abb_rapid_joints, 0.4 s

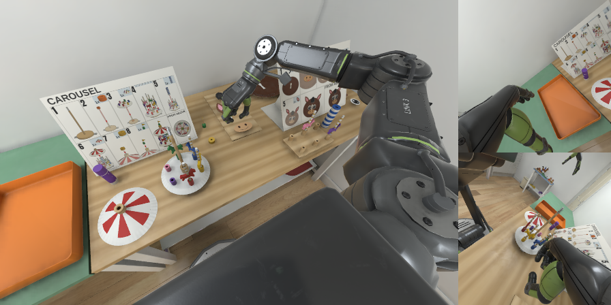R joints 90 62 -93 90 127 -74 -72, 449 -259 180, -2 4 -100, -8 100 4, 12, tips 18 28 106, 17 66 108, 6 43 74, -10 40 66, -21 39 59. L joints -34 84 83 107 92 -102 12, 330 482 397, -1 0 -100, -100 0 1, 96, tips 15 12 123, 21 -106 124, 4 -106 125, -13 -107 122, -28 -104 102. Torso joints 427. Base. Head -29 54. Camera 85 -34 586, 51 -28 -81, -48 -88 0
T_ROB_R: MoveAbsJ [90.3,62.0,-93.0,90.3,127.5,-73.5,-72.4], vmax, fine, tool0;
T_ROB_R: g_MoveTo 11.8;
T_ROB_R: Set_thumb [17.9,27.7,106.1];
T_ROB_R: Set_index [17.4,65.5,107.6];
T_ROB_R: Set_middle [6.3,43.5,73.9];
T_ROB_R: Set_ring [-10.0,40.1,66.1];
T_ROB_R: Set_little [-21.1,39.3,59.1];
T_ROB_L: MoveAbsJ [-34.1,84.2,82.9,107.5,91.8,-102.1,12.1], vmax, fine, tool0;
T_ROB_L: g_MoveTo 96.0;
T_ROB_L: Set_thumb [15.1,12.0,123.1];
T_ROB_L: Set_index [21.1,-105.6,124.2];
T_ROB_L: Set_middle [4.0,-106.2,125.3];
T_ROB_L: Set_ring [-12.5,-106.9,121.5];
T_ROB_L: Set_little [-28.1,-104.4,102.2];
Set_torso [427.4];
Set_base [0.0,0.0,0.0];
Set_head [-28.6,54.4];

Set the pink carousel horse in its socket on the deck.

T_ROB_R: MoveAbsJ [88.3,72.9,-90.2,86.6,127.8,-81.1,-85.4], vmax, fine, tool0;
T_ROB_R: g_MoveTo 11.9;
T_ROB_R: Set_thumb [17.8,27.7,106.1];
T_ROB_R: Set_index [17.3,65.4,107.5];
T_ROB_R: Set_middle [6.3,43.7,73.3];
T_ROB_R: Set_ring [-10.1,40.2,65.3];
T_ROB_R: Set_little [-20.8,39.4,59.2];
T_ROB_L: MoveAbsJ [-34.2,84.2,82.9,107.5,91.7,-102.1,12.2], vmax, fine, tool0;
Set_base [-0.2,-0.1,0.0];
Set_head [-28.5,54.4];
